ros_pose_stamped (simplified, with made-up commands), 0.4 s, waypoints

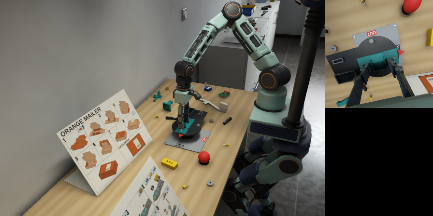R 411 179 90, 1 0 -100, 1 100 0, 57. Base. Camera -34 1288 865, 39 -77 -50, -90 -43 -4
pose: {position: {x: 0.4111, y: 0.1789, z: 0.0904}, orientation: {x: 0.003, y: 1.000, z: 0.001, w: 0.005}}
gripper: {position: 0.0575}
base: {forward: 0.0000, left: 0.0000, turn_left: 0.000}

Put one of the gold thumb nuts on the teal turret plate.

pose: {position: {x: 0.4271, y: 0.1547, z: 0.1192}, orientation: {x: 0.028, y: 1.000, z: -0.005, w: 0.007}}
